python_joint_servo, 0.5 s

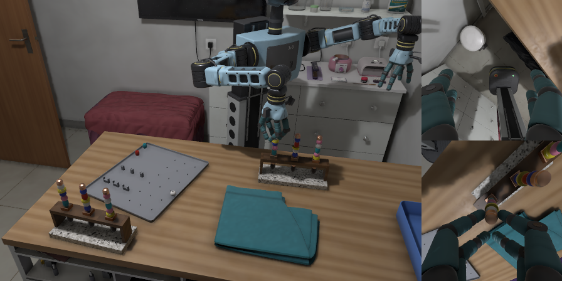R joints 99 68 -88 93 -86 100 -160, 483 -376 1036, 0 0 -100, 100 10 0, 17, tips 19 -16 131, 19 16 131, -19 8 128, -19 -10 128. L joints 113 27 -95 63 -74 104 -54, 562 184 1140, 0 0 -100, 0 -100 0, 112, tips 19 66 131, 19 -66 131, -19 -66 131, -19 66 131. Torso joints 691. Base. Camera 1245 -1132 1657, -72 47 -52, 55 84 0
right.servo_j([1.733, 1.183, -1.537, 1.620, -1.497, 1.748, -2.792])
right.gripper.move(0.017)
right.move_thumb(0.019, -0.016, 0.131)
right.move_index(0.019, 0.016, 0.131)
right.move_middle(-0.019, 0.008, 0.128)
right.move_ring(-0.019, -0.010, 0.128)
left.servo_j([1.980, 0.476, -1.667, 1.091, -1.289, 1.819, -0.936])
left.gripper.move(0.112)
left.move_thumb(0.019, 0.066, 0.131)
left.move_index(0.019, -0.066, 0.131)
left.move_middle(-0.019, -0.066, 0.131)
left.move_ring(-0.019, 0.066, 0.131)
torso.move(0.691)
base.move(0.000, 0.000, 0.000)

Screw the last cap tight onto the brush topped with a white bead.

right.servo_j([1.741, 1.174, -1.531, 1.609, -1.492, 1.761, -2.813])
right.gripper.move(0.021)
right.move_thumb(0.019, -0.018, 0.131)
right.move_index(0.019, 0.019, 0.131)
right.move_middle(-0.019, 0.019, 0.131)
right.move_ring(-0.019, -0.018, 0.130)
